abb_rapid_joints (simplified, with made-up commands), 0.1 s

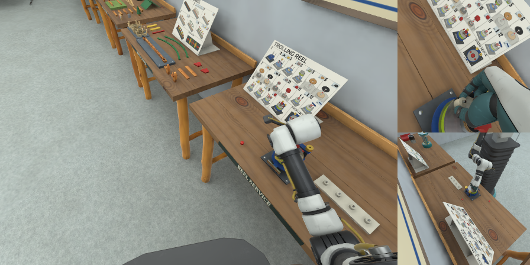R joints 7 27 103 2 -81 44, 460 -430 958, 0 0 -100, 77 -64 0, 5, tips 15 34 124, 16 62 125, 7 45 64, -10 42 58, -22 41 52. Torso joints 455. Base. Camera 67 -19 1554, 64 -11 -76, -18 -98 0
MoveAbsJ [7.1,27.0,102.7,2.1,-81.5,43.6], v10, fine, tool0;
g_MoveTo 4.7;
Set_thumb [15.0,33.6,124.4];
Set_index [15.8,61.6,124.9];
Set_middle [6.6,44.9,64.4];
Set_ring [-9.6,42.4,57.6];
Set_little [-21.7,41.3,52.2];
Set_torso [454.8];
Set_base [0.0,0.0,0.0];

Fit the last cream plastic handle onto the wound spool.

MoveAbsJ [7.1,26.9,103.1,2.0,-81.7,43.6], v20, fine, tool0;
g_MoveTo 0.0;
Set_thumb [15.0,36.6,123.4];
Set_index [15.8,57.6,123.9];
Set_middle [6.6,44.9,64.2];
Set_ring [-9.7,42.5,57.4];
Set_little [-21.4,41.3,52.2];
Set_base [0.1,0.0,0.0];
